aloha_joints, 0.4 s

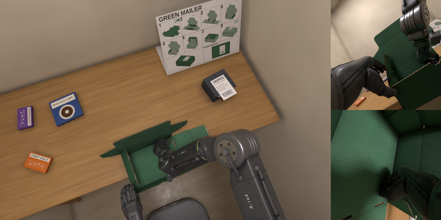R joints 101 8 -145 101 42 -46 65, 505 -84 814, 21 -53 -82, 65 70 -28, 0, tips 11 30 105, 17 40 102, 3 42 104, -11 40 101, -23 42 92. L joints -20 31 -43 133 -69 -51 83, 374 98 894, 73 -11 -67, -68 -7 -73, 56, tips 13 -9 106, 17 -77 105, 3 -78 105, -11 -80 102, -23 -80 90. Torso joints 736. Base. Camera 354 -27 1788, 32 -11 -94, -35 -94 0
[-0.344, 0.547, -0.757, 2.326, -1.212, -0.887, 1.449, 0.69, 0.013, -0.009, 0.106, 0.017, -0.077, 0.105, 0.003, -0.078, 0.105, -0.011, -0.080, 0.102, -0.023, -0.080, 0.090, 1.758, 0.131, -2.535, 1.765, 0.729, -0.805, 1.133, 0.00, 0.011, 0.030, 0.105, 0.017, 0.040, 0.102, 0.003, 0.042, 0.104, -0.011, 0.040, 0.101, -0.023, 0.042, 0.092, 0.736, 0.000, 0.000, 0.000]

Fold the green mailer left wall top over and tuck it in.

[-0.330, 0.535, -0.763, 2.299, -1.254, -0.873, 1.463, 0.41, 0.013, -0.021, 0.104, 0.017, -0.059, 0.105, 0.003, -0.063, 0.105, -0.011, -0.066, 0.102, -0.023, -0.067, 0.092, 1.744, 0.124, -2.537, 1.751, 0.731, -0.800, 1.131, 0.00, 0.014, 0.046, 0.099, 0.017, 0.040, 0.103, 0.004, 0.042, 0.103, -0.010, 0.039, 0.101, -0.023, 0.042, 0.092, 0.735, 0.000, 0.000, 0.000]
